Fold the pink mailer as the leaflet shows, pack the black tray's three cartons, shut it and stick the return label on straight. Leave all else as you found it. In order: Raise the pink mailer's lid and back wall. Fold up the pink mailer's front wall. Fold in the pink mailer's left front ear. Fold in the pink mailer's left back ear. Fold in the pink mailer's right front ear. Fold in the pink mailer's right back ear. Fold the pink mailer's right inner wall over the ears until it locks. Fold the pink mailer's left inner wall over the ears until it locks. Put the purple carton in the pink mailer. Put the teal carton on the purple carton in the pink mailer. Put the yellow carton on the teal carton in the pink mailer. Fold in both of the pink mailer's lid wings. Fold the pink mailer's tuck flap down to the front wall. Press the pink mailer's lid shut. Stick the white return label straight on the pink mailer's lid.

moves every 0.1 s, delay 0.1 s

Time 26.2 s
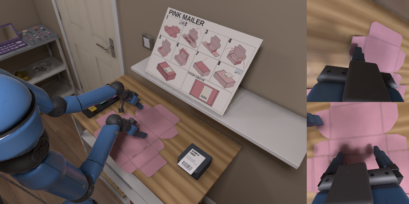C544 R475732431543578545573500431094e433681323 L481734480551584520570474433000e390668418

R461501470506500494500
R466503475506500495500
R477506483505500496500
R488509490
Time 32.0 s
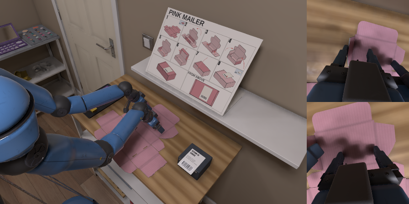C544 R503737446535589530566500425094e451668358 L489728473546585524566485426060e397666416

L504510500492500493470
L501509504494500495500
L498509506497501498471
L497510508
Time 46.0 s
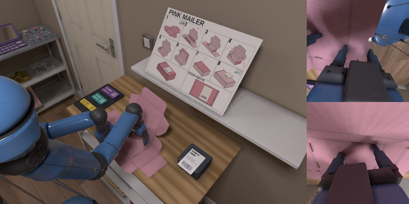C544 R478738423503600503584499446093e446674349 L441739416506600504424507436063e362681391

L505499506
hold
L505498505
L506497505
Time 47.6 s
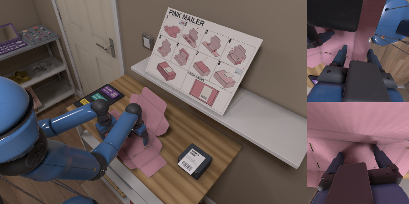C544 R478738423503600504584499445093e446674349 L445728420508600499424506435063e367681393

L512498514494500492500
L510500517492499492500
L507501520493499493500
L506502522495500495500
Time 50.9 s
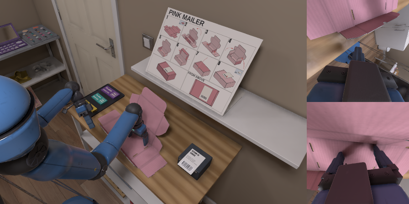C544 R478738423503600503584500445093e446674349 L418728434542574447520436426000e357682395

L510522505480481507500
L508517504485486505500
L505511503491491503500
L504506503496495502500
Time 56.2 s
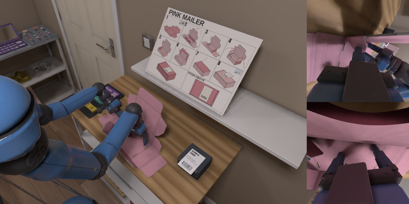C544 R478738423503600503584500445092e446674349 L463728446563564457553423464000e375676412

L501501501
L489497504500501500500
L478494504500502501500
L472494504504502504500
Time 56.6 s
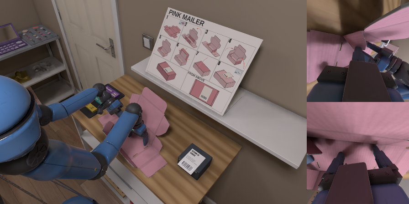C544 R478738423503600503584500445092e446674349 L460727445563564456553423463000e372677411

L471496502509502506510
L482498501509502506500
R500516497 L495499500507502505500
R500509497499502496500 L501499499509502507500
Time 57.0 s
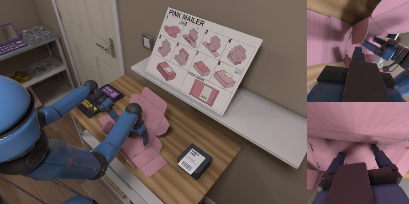C544 R478738423503600504584500445092e446674349 L450724445557573463557432453009e367679405

R499499496501505496500 L501499498512502509540
R498481493505508494500 L502499494514502509540
R497461491508510493500 L503498490516503509540
R494453483511512492500 L505498488517504508540
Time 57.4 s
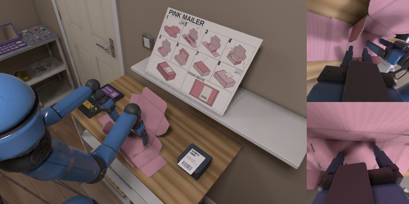C544 R478732422508599508579499438094e442677341 L451724444546586476563450440045e367680401

R493456475512514492460 L508500487517504508540
R492469467512512497460 L511502488516504508540
R492482461511508504460 L513504490516503508530
R491497455511504512500 L517507492514502508500
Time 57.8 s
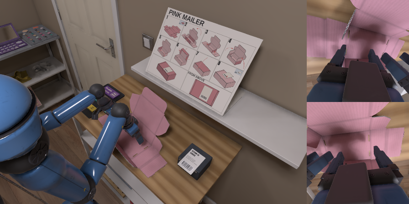C544 R474716410517596523567506426093e435681322 L454724438534594497563475427085e369680397

R490506451512500519460 L518510492512501508500
R489509449512498523460 L516513493510501507500
R488510450512497523460 L513516495507501506500
R490515458512497522460 L508518497504500504500
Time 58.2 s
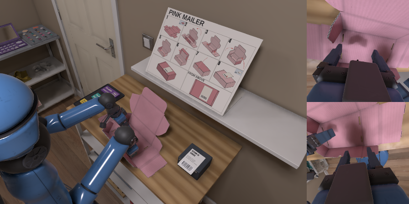C544 R470718388489591540560539430054e423681305 L462729435522597514563496423094e376679397

R494521470512496521460 L503518498
R500529487512496520465 L501516500
R505534500511496518500 L501514501
R505529505508497513500 L501512501
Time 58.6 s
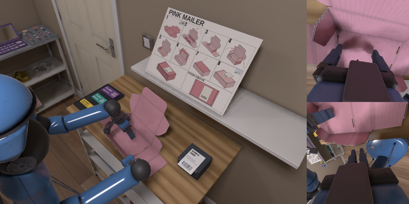C544 R468728378460573555547568444000e423681309 L463736434520597516564500423094e377678397

R504519504505498508500 L501510500
R502510502 L500512499
R502504501500500501500 L500514499
R502501502500500500500
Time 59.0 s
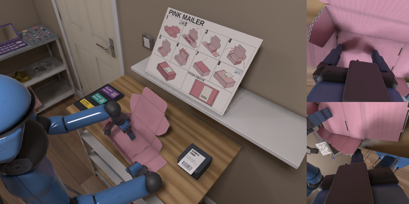C544 R469735379451564559541577450000e427682312 L463737435520596517564500423094e377678397

hold
hold
hold
hold
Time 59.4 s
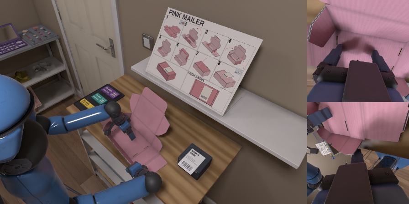C544 R469735379451564559541577450000e427682312 L464737435520596517564500423094e377678397

hold
R503501502
R504502502
hold
hold
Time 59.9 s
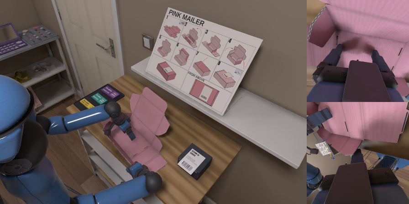C544 R469736379451564559541577450000e428682312 L464737435520596517564500423094e377678397

R506498506
R512495510
R517493515
R518491519
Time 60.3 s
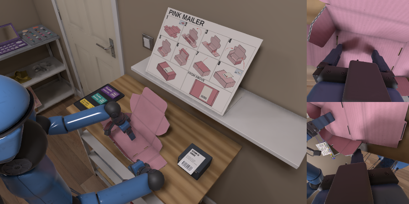C544 R473733383451564559541577450000e432682314 L464737435520596517564500423094e377678397

R515490523
R510491526
R502492528 L500514499
R495495528
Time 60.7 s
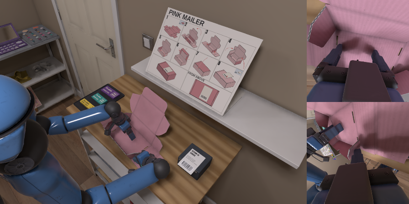C544 R477729393451564559541576450000e438682318 L464737435520596517564500423094e377678397

R488498526
R485500523
R486502518
R489503512
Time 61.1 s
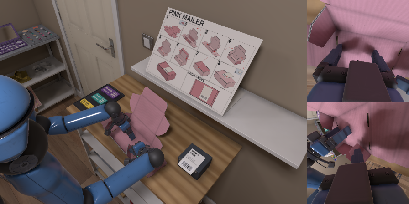C544 R470729403451565559541576450000e438681319 L464737435520596517564500423094e377678397

R495502506
R501501502
R511499498
R521496494
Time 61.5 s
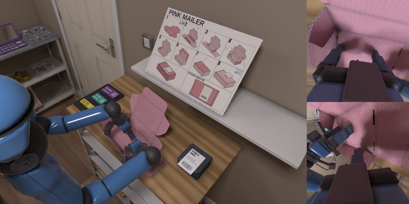C544 R470728403451564559541577450000e438681319 L464737435520596517564500423094e377678397

R531494488500504500500
R539495483499508500500
R546504482499511500500
R549514485497514499500
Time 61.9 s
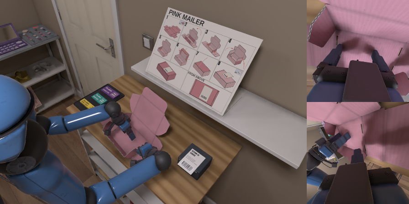C544 R486727396458564564536576446000e442681320 L464737435520596517564500423094e377678397

R549518494485519493500
R548517504472524488500
R545513514468527489500
R541510520472527492500
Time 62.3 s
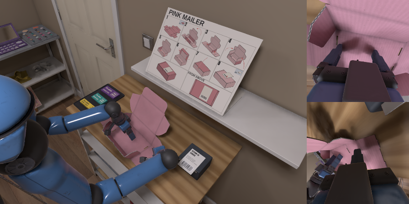C544 R506733396487587547520549415000e448680325 L464737435520596517564500423094e377678397

R535508524483520496500
R526505526494512498500
R511503525507505500500
R495502523518501501500
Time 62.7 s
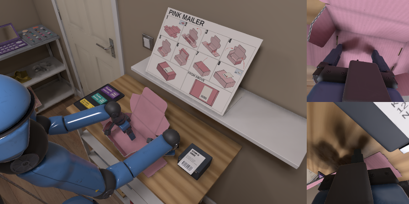C544 R516735407498592540503540408000e456676333 L464737435520597517564500423094e377678397

R485502518524497501500
R482500512525493501500
R482499505518492502500
R482499501509493502500
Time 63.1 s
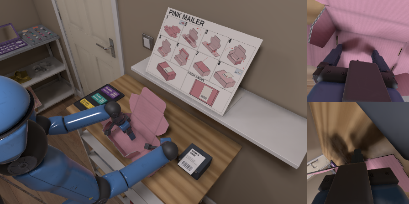C544 R511734410493574567508567426000e450679327 L464737435520596517564500423093e377678397

R478498497506490502500
R477493494507487501500
R476491495507486502500
R477491501506487502500
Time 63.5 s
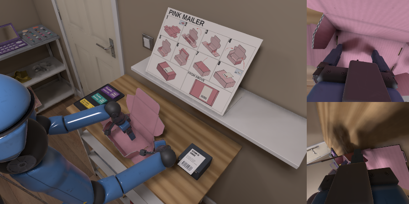C544 R500731408479567571518574435000e447680324 L464737435520596517564500423093e377678397

R478493509504489502500
R478496516501492501500
R481499520500495501500
R485502521
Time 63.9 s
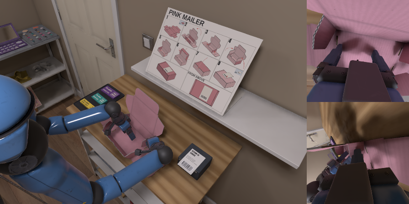C544 R490728414470565570525576441000e446680325 L464737435520596517564500423093e377678397

R489502518
R494502514
R498502508
R501502502500499500500
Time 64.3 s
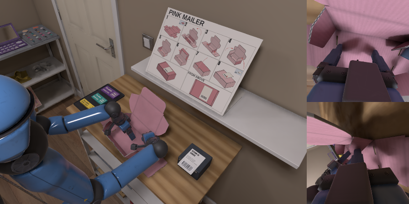C544 R486728419469564570525577441000e446680326 L464737435520596517564500423093e377678397

R504500495
R506498487499499500500
R508498473497498498500
R510498462494496495500
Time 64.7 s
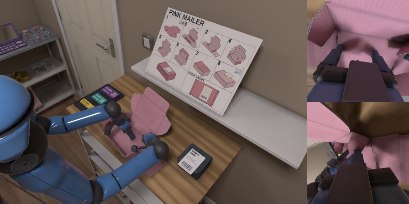C544 R488727412469566568528575440000e444680324 L464737434520596517564500423093e377678397

R512501458489494492500
R514505458484493489540
R515507464480492487540
R516507472478492486540
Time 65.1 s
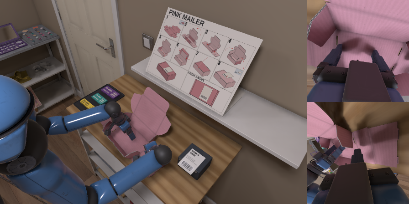C544 R493728394475583549545555429000e442681321 L464737434520596517564500423093e377678397

R518506478477492485540
R518506482477493484540
R516510486480494486531
R512514489484495490500
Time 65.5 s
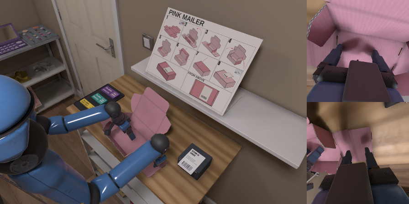C544 R499731385492598518561519423058e444680324 L464737434520596517564500423093e377678397

R508514494490497494500
R505513498495499497500
R503508500
hold
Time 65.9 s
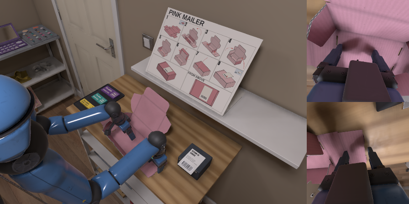C544 R501736383497600508564508423060e444680325 L464737434520596517564500423093e377678397

hold
R501505502
R501509502
R502509501
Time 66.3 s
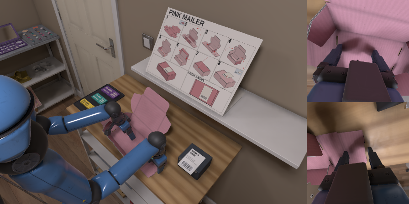C544 R501737383497600508564508423060e444680325 L464737434520596517564500423093e377678397

R502507502
R499504504
R497504507
R495504509
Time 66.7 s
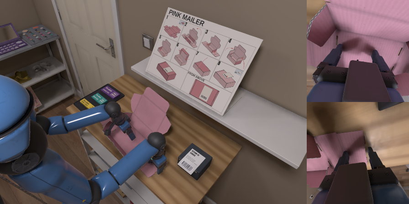C544 R500738384498600507564507423061e444680325 L464737434520596517564500423093e377678397

R495504510
R496504508
hold
R498503505
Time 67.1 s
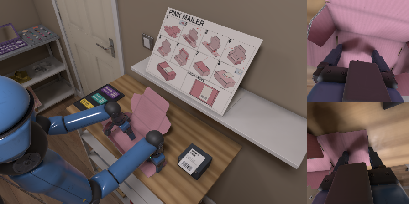C544 R499738385499600506563506423063e444680326 L464737434520596517564500423093e377678397

R498502505
R498500506
R498499506502500501500
R498497506502500501507
R498495506
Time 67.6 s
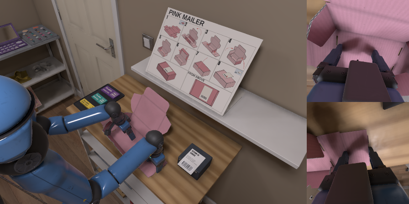C544 R499738385499600507563506423063e443680325 L464737434520596517564500423093e377678397

R497494507503499500500
R497493507
R496492508503500500500
R495491509
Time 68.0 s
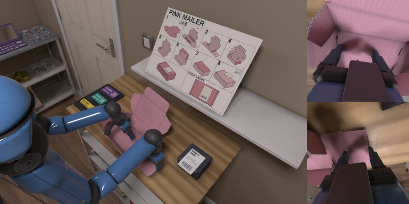C544 R499734385501600508564506423063e442680325 L464737434520596517564500423093e377678397

R494491511503500500500
R493492512
R492492513503500501500
R491494514504500501500
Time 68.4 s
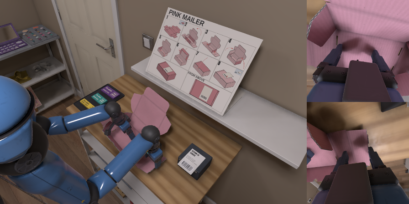C544 R498729387503600509564505423064e442681325 L464737434520596517564500423093e377678397

R491497514504500501500
R491500514504500501500
R491505515503500500500
R490511516502500499500
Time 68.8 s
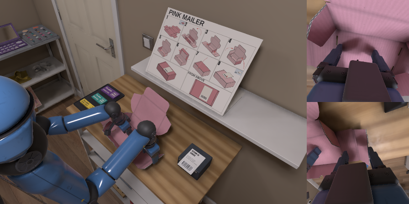C544 R495725390506599510564504423063e441681325 L464737434521596517564500423093e377678397

R490518516501500499500
R491523514500499499490
R495525509500499499500
R500525504500499500500
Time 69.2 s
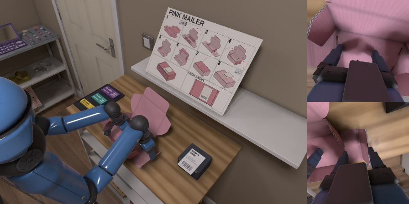C544 R492724394516599503563492423064e440680327 L464737434521596518564500423093e378678397

R502524501500499501500
R503522500500499501500
R503522500499499501460
R503520501500499501460
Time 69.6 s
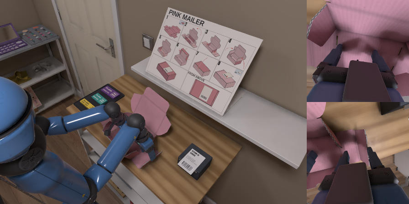C544 R494726391522597494562481424054e441680328 L464737434521596518564500423093e377678397

R500520504502499502460
R498523506504499504467
hold
hold
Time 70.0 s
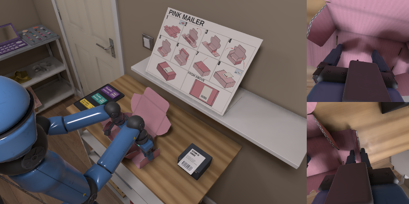C544 R494730391522597493563480425015e440681328 L464737434521596517564500423093e377678397

hold
hold
hold
R503504501
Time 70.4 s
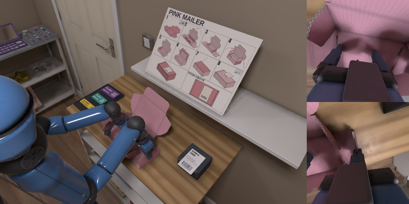C544 R494729392521598495563483424003e440680327 L464737434521596517564500423093e377678397

R503500501501500499500
R503496502501499498500
R502491503502499497500
R501487504503499496500
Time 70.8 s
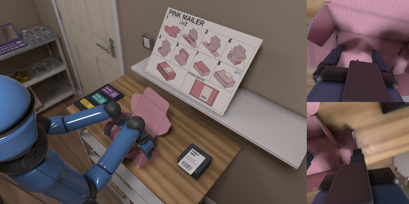C544 R494728392522597496563483424002e439681327 L464737435520596517564500423093e377678397

R500486505503499496500
R498486506503499496500
R496486508504499495500
R494486510505499496500
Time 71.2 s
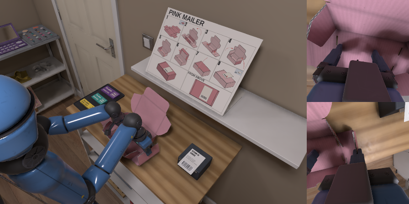C544 R493721393527596500563482424003e438681325 L464737435520597517564500423093e377678397

R493487511508498499500
R492489512511498501500
R490491513510499500500
R488494515507499498500
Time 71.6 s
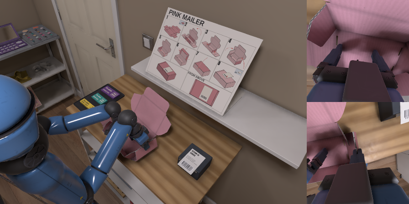C544 R490715397530595510563489423003e437681324 L464737434520597517564500423093e377678397

R487498516505499497500
R487501516505498498500
R491504511
R497507505503499501500
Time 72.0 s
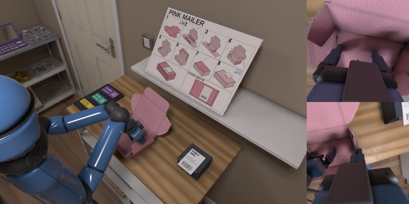C544 R485711403535592515563489423004e436681324 L464737434520596517564500423093e377678397

hold
hold
R505510495501499504537
R510511489501500507540
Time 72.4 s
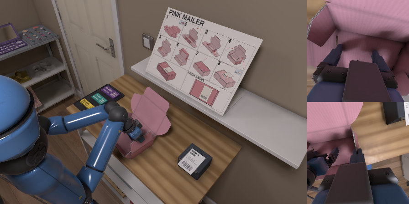C544 R485711403534592517563490423003e436681323 L464737434520596517564500423093e377678397

R512511486502500509540
R513507487503500509540 L500513499
R511503491505500508540 L499507500
R508504494507500507540 L498497500
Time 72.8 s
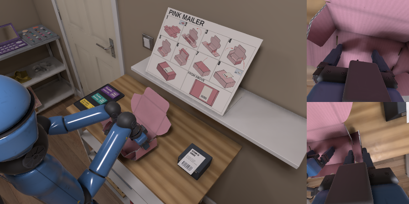C544 R490714397523595520564501423043e436682320 L464737434520597517564500423093e377678397

R507508494512500509540 L496481502499502501500
R506510493517500513540 L494464503500506502500
R502513495520500516540 L488458503502514503500
R498515499520500518530 L483462503503521504500
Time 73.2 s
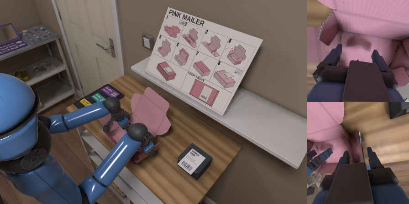C544 R493718394507592540562527426071e433682315 L462727436519597515558501419094e376679397

R496516503520500518500 L482471505503527506500
R496515506519501516500 L483481508503531507500
R497511505514501511500 L486491510502533507500
R498507503508500507500 L489497511502534507500
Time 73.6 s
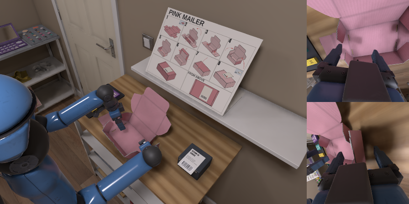C544 R491724396486575564550562439094e432682314 L454715438517598512519509402094e375679398

R498503501504500503500 L490498511502534507500
L490499511501533507500
R500500500500500500500 L492501511501533507500
L493504510500533508500
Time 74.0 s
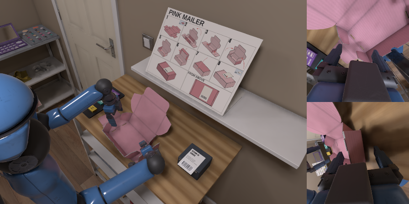C544 R491725396483571569547567443094e433682314 L450715443511599507467510406094e377678402

L494507508498531508500
R500501500 L497509507497528507500
L498508505498520505500
L499505503499513503500
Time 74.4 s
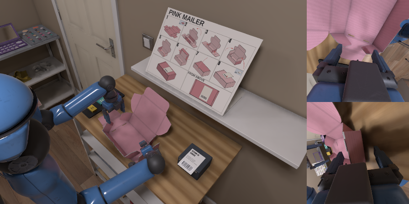C544 R491726396483571568547567442094e433682314 L448718447502600501429502430094e381676405

L499502501499507501500
L499500500
hold
hold
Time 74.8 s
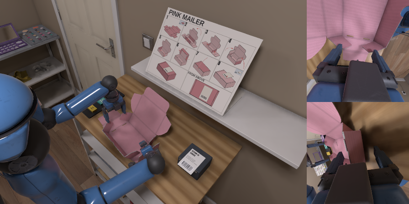C544 R491726396483571568547567442094e433682314 L447719447500600499423500437094e381676406

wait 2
R499500500 L500500499
R498499499 L499499497
R498499499
hold
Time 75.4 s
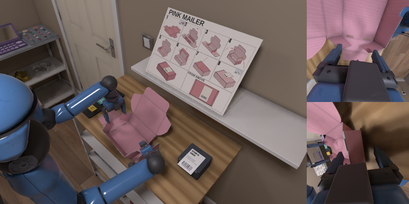C544 R490725396483571568547567442094e432682314 L447718447501600500423500436094e381676405

hold
hold
L500507500
L499513500500500500494
